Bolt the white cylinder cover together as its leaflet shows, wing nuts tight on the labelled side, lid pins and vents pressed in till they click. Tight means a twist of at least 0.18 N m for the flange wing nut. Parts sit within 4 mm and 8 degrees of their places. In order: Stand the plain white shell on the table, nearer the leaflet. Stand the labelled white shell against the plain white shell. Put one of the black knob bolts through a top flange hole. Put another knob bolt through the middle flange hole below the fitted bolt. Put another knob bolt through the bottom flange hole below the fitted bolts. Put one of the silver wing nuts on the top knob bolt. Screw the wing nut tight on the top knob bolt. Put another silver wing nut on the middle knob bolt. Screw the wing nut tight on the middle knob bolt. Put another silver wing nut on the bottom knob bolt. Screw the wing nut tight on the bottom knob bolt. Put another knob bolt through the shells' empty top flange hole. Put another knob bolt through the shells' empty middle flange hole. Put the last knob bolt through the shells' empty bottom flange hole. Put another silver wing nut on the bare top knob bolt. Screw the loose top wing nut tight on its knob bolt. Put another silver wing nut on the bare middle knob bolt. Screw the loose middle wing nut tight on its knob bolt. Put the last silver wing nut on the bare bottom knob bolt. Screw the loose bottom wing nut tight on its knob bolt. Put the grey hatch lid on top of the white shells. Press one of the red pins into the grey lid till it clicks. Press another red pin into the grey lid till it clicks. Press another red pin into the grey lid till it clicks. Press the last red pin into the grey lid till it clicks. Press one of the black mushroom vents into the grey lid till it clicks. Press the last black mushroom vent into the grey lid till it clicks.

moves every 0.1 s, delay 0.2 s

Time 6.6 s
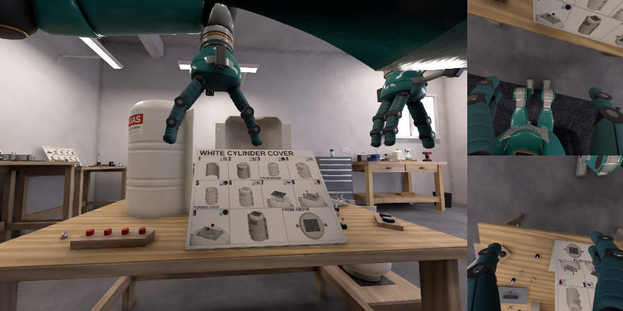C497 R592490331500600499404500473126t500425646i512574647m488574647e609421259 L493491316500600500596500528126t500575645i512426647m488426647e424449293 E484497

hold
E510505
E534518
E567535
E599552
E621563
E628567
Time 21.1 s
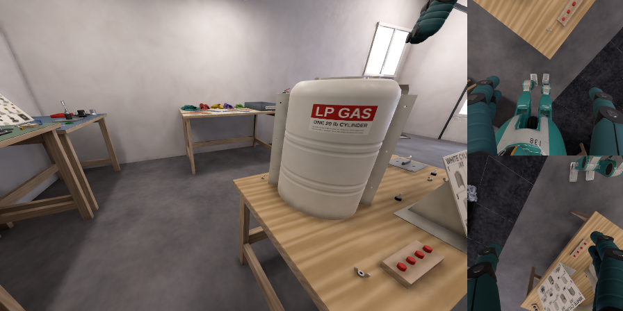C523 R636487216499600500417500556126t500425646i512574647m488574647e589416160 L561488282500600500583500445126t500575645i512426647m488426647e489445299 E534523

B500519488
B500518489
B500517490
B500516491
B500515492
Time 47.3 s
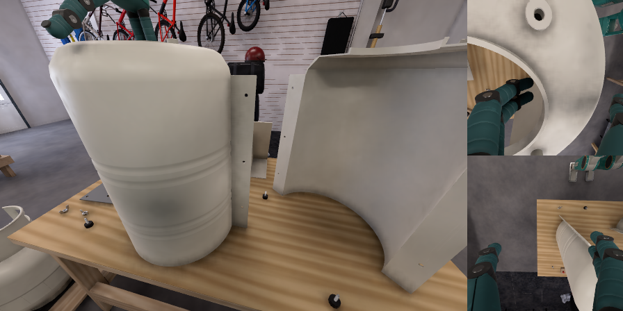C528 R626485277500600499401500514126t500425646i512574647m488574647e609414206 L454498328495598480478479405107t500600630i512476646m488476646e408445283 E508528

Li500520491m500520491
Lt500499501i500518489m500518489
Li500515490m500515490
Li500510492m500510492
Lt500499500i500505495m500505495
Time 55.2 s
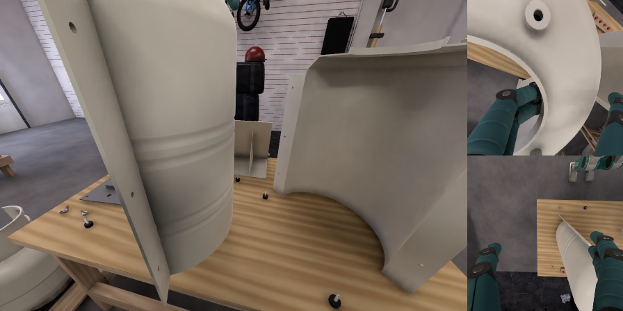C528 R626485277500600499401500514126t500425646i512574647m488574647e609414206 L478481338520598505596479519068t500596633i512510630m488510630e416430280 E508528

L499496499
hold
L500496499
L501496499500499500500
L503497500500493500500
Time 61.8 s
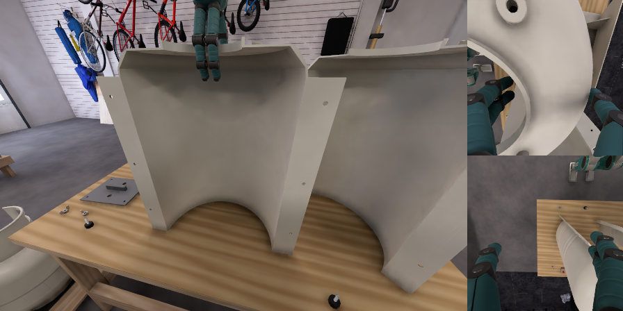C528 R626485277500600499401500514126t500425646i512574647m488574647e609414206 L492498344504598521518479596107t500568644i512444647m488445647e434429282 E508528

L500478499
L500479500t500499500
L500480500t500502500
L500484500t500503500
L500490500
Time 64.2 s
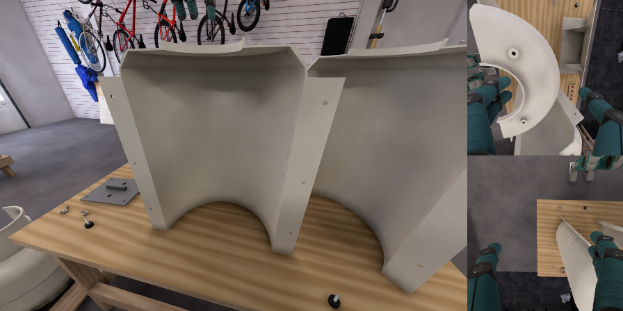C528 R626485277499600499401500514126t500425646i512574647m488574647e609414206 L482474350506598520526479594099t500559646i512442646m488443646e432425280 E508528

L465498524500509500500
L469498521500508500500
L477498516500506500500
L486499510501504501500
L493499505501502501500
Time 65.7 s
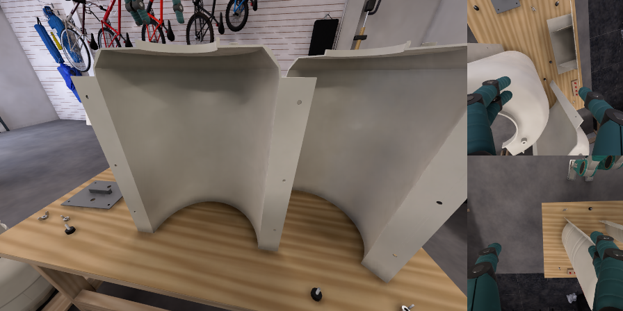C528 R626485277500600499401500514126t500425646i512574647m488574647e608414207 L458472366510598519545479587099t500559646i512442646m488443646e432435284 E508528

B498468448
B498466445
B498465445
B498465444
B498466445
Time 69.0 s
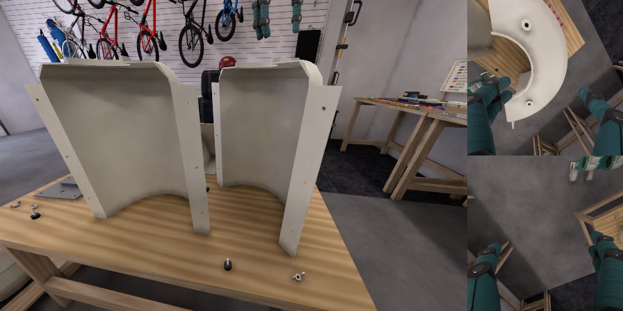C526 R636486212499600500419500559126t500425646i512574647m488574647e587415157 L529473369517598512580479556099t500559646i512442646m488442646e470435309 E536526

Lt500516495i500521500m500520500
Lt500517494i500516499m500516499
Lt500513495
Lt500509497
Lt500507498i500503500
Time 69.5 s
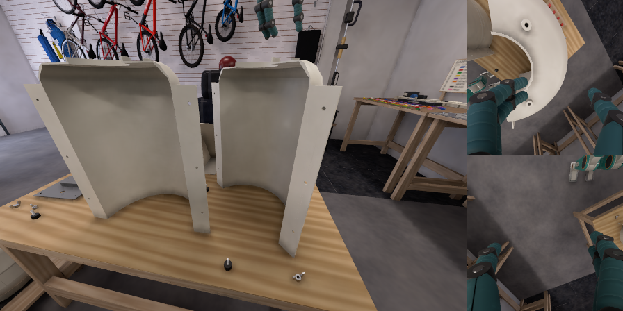C526 R636486212499600500419500559126t500425646i512574647m488574647e587415157 L529473369517598512580479556089t500575642i512469647m488469647e470435309 E536526

Lt500507498
Lt500508496
Lt500509495
Lt500509494
Lt500508495
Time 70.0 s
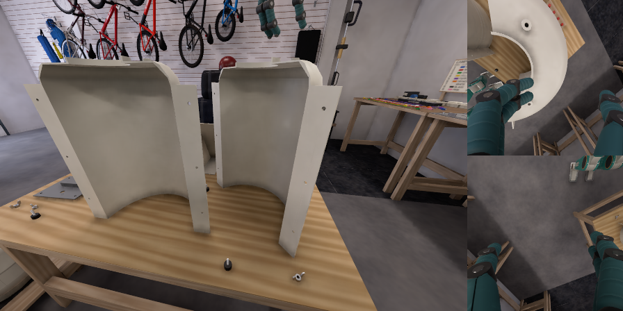C526 R636486212499600500419500559126t500425646i512574647m488574647e587415157 L529473369517598512580479556096t500589638i512475647m488475647e470435309 E536526

Lt500506495
L499497500
L498494499t500501499
Lt500501499
hold
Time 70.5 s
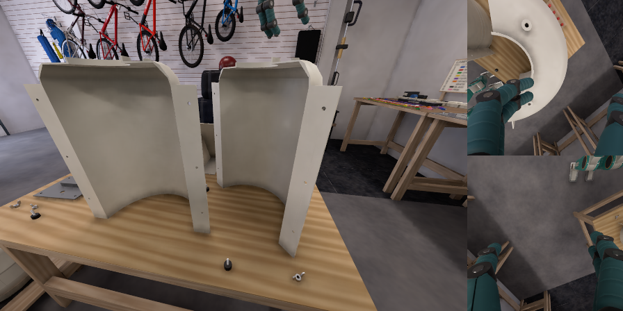C526 R636486212499600500419500559126t500425646i512574647m488574647e587415157 L529473369517598512580479556107t500600630i512476647m488475647e470435309 E536526

hold
L499505501
L497510501
L495516502
L494520503
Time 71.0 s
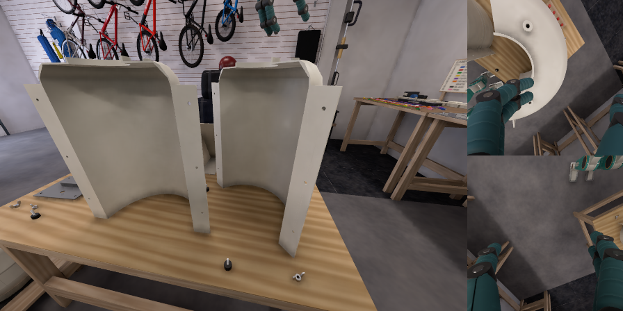C526 R636486212499600500419500559126t500425646i512574647m488574647e587415157 L529472369517598512580479556108t500601629i512476647m488475647e470435309 E536526

L495524503
L497524502
L499523501
L500521500
L500519500
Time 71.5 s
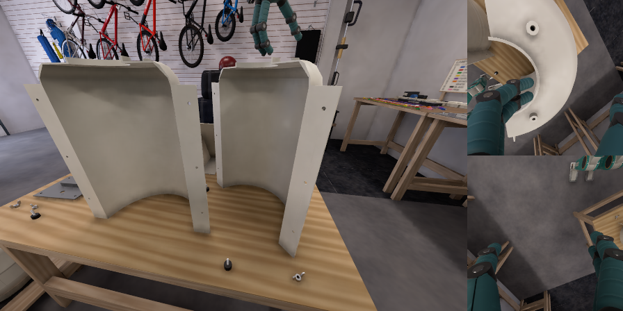C526 R636486212499600500419500559126t500425646i512574647m488574647e587415157 L526484370517598512580479556108t500601629i512476647m488475647e462437313 E536526

L500517500
L500517500
L500515500
L500512500
L500508500
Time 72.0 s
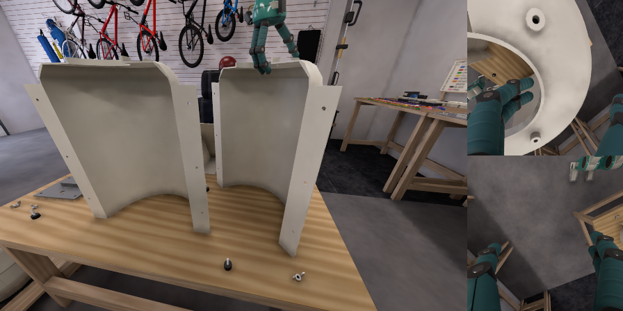C526 R636486212499600500419500559126t500425646i512574647m488574647e587415157 L526494370517598512580479556108t500601629i512476647m488475647e459441315 E536526

L500504500
hold
L500500500
hold
Li500508500m500509500
Li500520494m500519495
Li500520493m500520493
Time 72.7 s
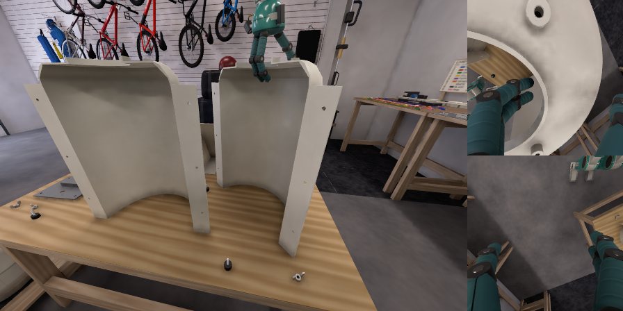C526 R636486212499600500419500559126t500425646i512574647m488574647e587415157 L526498370517598512580479556108t500601629i512476647m488475647e458442316 E536526

Li500520491m500520491
Li500518489m500519489
Li500515490m500515490
Lt500499501i500510491m500510491
Lt500498501i500508491m500508491
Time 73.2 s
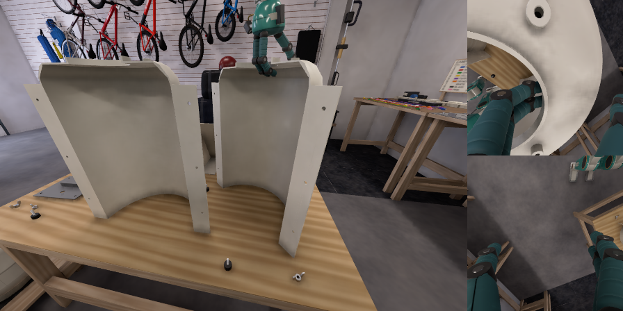C526 R636486212499600500419500559126t500425646i512574647m488574647e587415157 L526498370517598512580479556081t500601629i512502637m488502637e458442316 E536526

Lt500498502i500508491m500508491
Lt500497502i500509490m500509490
Li500508490m500509490
Lt500498501m500508490
Lm500506493
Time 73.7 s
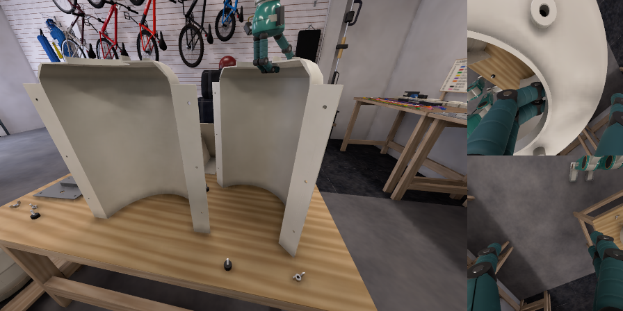C526 R636486212499600500419500559126t500425646i512574647m488574647e587415157 L526499370517598512580479556069t500598631i512512628m488512628e458442316 E536526

hold
L500495499
L500494500
L500490500
L499488499
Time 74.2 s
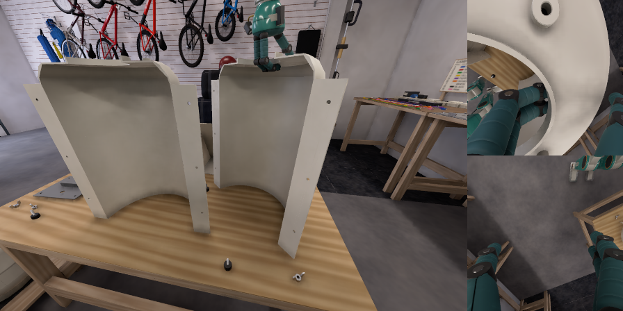C526 R636486212499600500419500559126t500425646i512574647m488574647e587415157 L526499370517598512580479556064t500596632i512515624m488515625e458442316 E536526

L499485498
L500482499
L500476499
L499475499
L499477499
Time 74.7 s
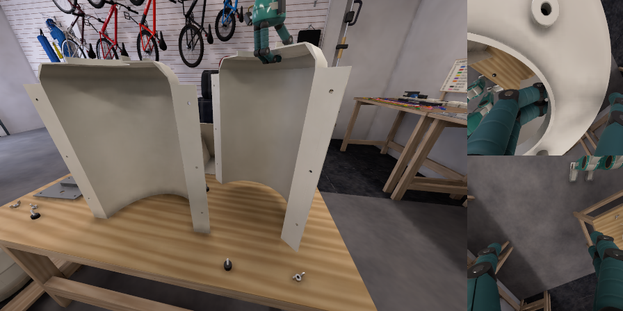C526 R636486212499600500419500559126t500425646i512574647m488574647e587415157 L526493370517598512580479556064t500596632i512515624m488515624e459440315 E536526

L500482499
L500484499
L500486499
L499490499
L500493499
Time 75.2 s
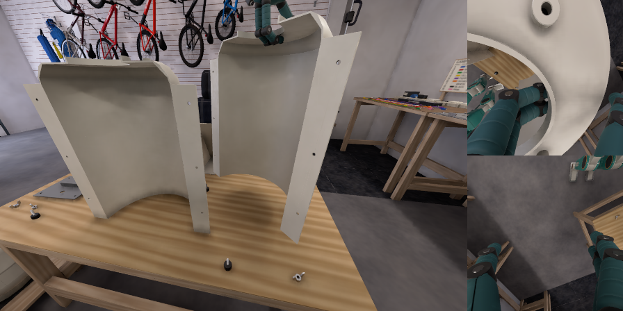C526 R636486212499600500419500559126t500425646i512574647m488574647e587415157 L526483370517598512580479556064t500596632i512515624m488515624e462437313 E536526

hold
L500496499
hold
hold
L499497499501500499500
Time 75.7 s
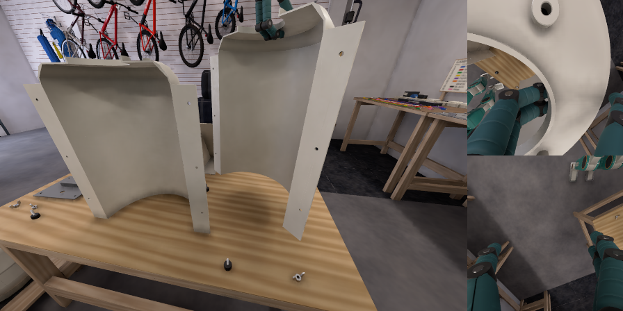C526 R636486212499600500419500559126t500425646i512574647m488574647e587415157 L526481370517598512580479556064t500596632i512515624m488515624e463437312 E536526

hold
L500496498
L501496496500502500500
L503496494500503500500
L504497492500504499500
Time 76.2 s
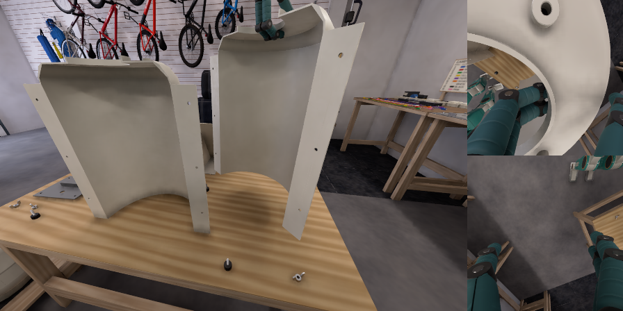C526 R636486212499600500419500559126t500425646i512574647m488574647e587415157 L526481370517598512580479556064t500596632i512515624m488515624e462436312 E536526

L504496489500505499500
L504496487501506500500
L506496485501507500500
L507496484500508499500
L508496482500509499500
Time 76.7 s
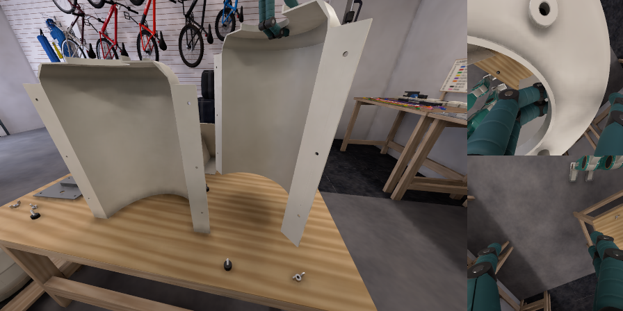C526 R636486212499600500419500559126t500425646i512574647m488574647e587415157 L528481366518598511585479549064t500596632i512515624m488515625e460435312 E536526

L507497481500510500500e497494498
L508497478500512500500e497494498
L508496477500513499500e495495499
L508496476500513499500e496495499
L507496476500513500500e497496498
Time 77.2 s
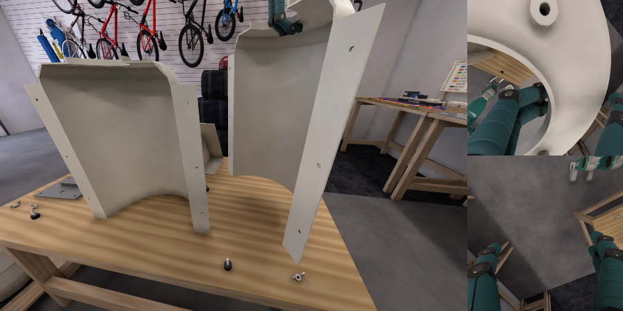C526 R636486212499600500419500559126t500425646i512574647m488574647e587415157 L533481356520598507592479532064t500596632i512515624m488515624e458433312 E536526

L506496476500514500500e498497499
L506497477500514499500e497497499
L504497479500513499500e497497500
L503496479500513500500e497497500
L502497479500514500500e498498500
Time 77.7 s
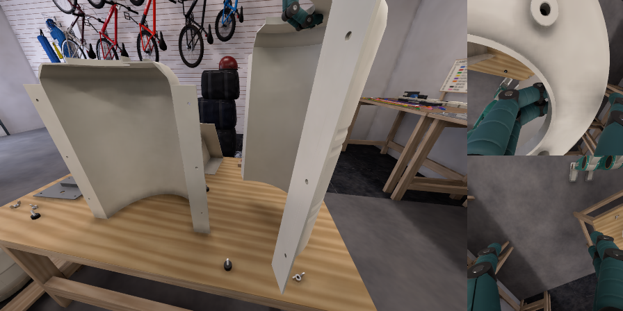C526 R636486212499600499419500559126t500425646i512574647m488574647e587415157 L537481343521598502597479507064t500596632i512515624m488516624e457432311 E536526

L502496479500514499500e497498500
L500494480500513499500e496497499
L499498480500513500500e497499500
L498497481500513500500e496499500
L497497483500513499500e496499501
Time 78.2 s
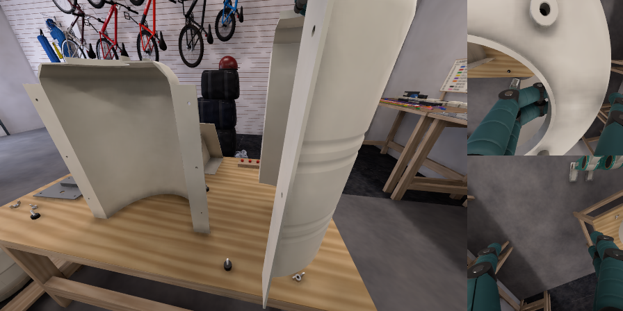C526 R636486212499600500419500559126t500425646i512574647m488574647e587415157 L539481332521598497596479482064t500596632i512515624m488516624e455431311 E536526

L496496483499514499500e495499501
L495497483499514500500e496499501
L494496484500513500500
L493496484500513500500
L492496485500514499500
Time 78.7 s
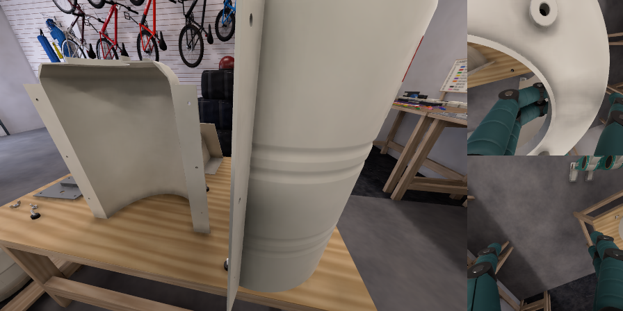C526 R636486212499600500419500558126t500425646i512574647m488574647e588415157 L537481322519598491588479458064t500596632i512515624m488516624e453430312 E536526

L491497485500514499500
L490497486500513500500
L489496487499513500500
L488497487499513500500
L487497487500513500500
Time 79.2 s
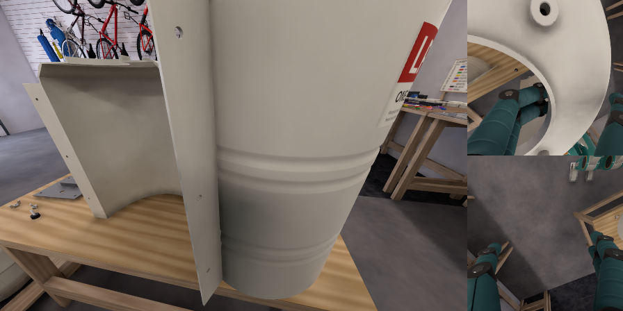C526 R636486212499600500419500559126t500425646i512574647m488574647e587415157 L533481313516598487574479436064t500596632i512515624m488516624e449431312 E536526

L486496488500514500500
L485496489500514500500
L484497490499513500500
L483497490499513500500e488498499
L482497490500513500500
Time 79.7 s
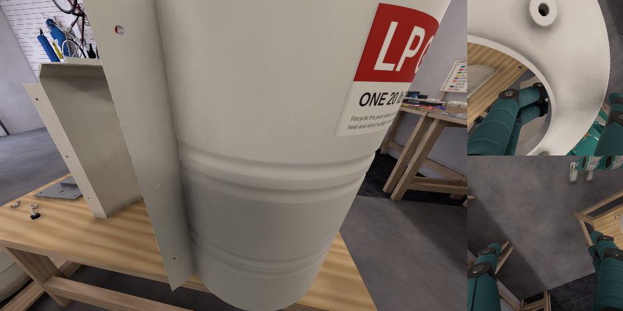C526 R636486212499600500419500559126t500425646i512574647m488574647e587415157 L526481307512598484555480419064t500596632i512515624m488516624e444431313 E536526

L481496491500513500500
L480498492499514500500
L479497492499514500500
L478497493500513500500
L478497493500513500500
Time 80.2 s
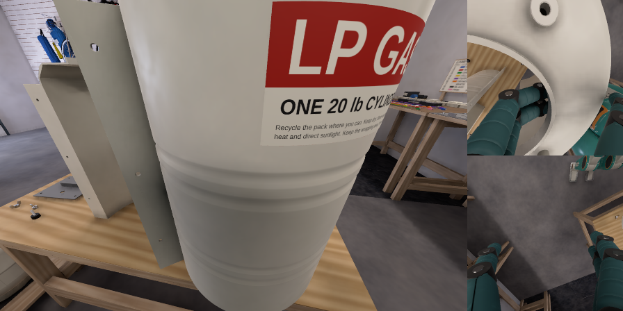C526 R636486212499600500419500559126t500425646i512574647m488574647e587415157 L516481301508598481533479408064t500596632i512515624m488516624e436432313 E536526

L479497494500512500500
L481497495499510500500
L483496496499509501500
L485496496500509501500
L487497496500508500500
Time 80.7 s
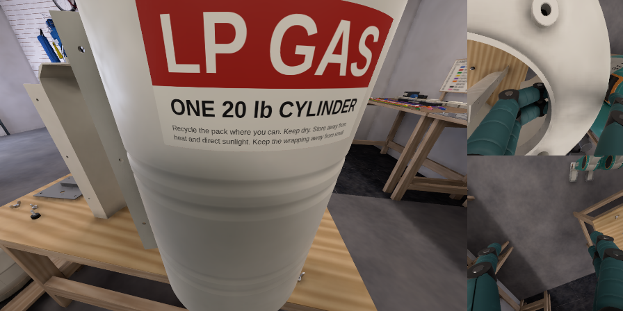C526 R636486212499600500419500559126t500425646i512574647m488574647e587415157 L504481298503598480511480403064t500596632i512515624m488516624e428434313 E536526

L488497497499506500500
L489497498499505500500
L491497499500504500500e493497497
L494497499500503501500
L497496499
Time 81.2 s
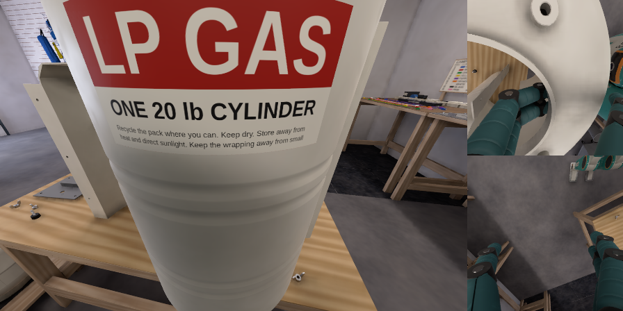C526 R636486212499600500419500559126t500425646i512574647m488574647e587415157 L497481296500598480497480402064t500596632i512515624m488516624e422435312 E536526

L499496499499501500500
hold
hold
hold
hold
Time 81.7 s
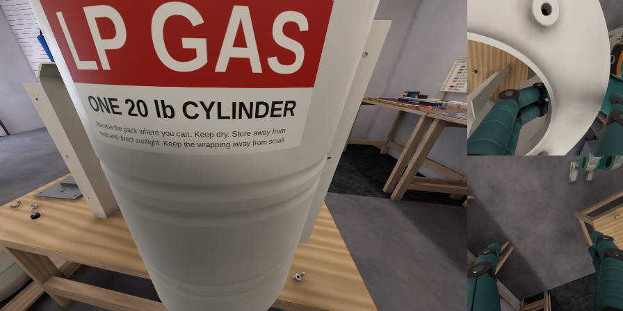C526 R636486212499600500419500559126t500425646i512574647m488574647e588415157 L495481296499598479494479402064t500596632i512515624m488516624e421434312 E536526

L500497500
L500499500
L500499500500500500500
hold
hold
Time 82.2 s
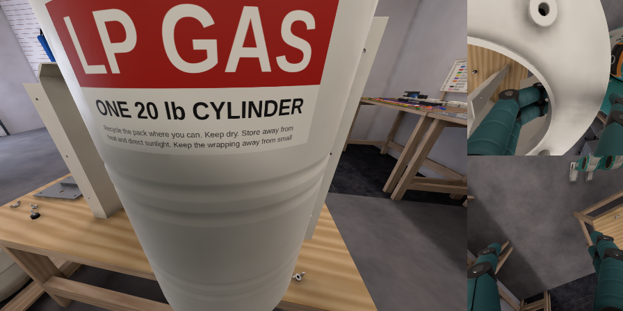C526 R636486212499600500419500559126t500425646i512574647m488574647e588415157 L495481296499598479494479402064t500596632i512515624m488516624e421434312 E536526

B500501501
B497504503
L500497500 B493509507
B489515512
B485521516
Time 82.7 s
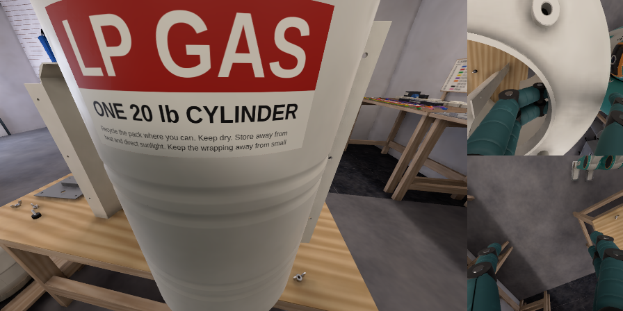C526 R636486212499600500419499559126t500425646i512574647m488574647e587415157 L495481296499598480494479402064t500596632i512515624m488516624e421434312 E536526

B481526520
B478529523
B476532525
B475533526
B475534527
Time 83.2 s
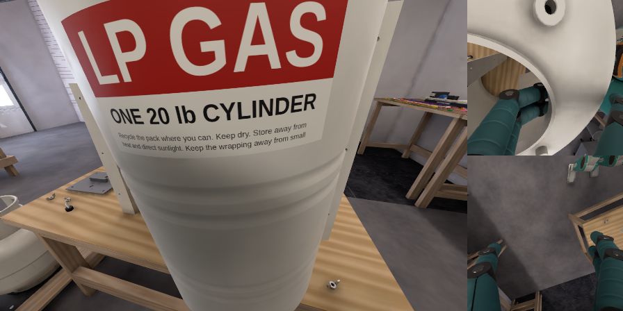C526 R636486212499600499419500559126t500425646i512574647m488574647e587415157 L495482296499598479494479402064t500596632i512515623m488515625e421434312 E536526

B475533526
B476531525
B478529523
B482525520
B485521516
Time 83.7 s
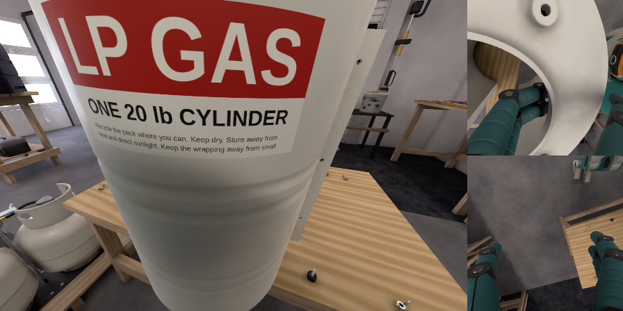C526 R636486212499600499419500559126t500425646i512574647m488574647e588415157 L495482296499598479494479402064t500596632i512515625m488516624e421434312 E536526

B488516513
B493510508
B497504504
hold
hold
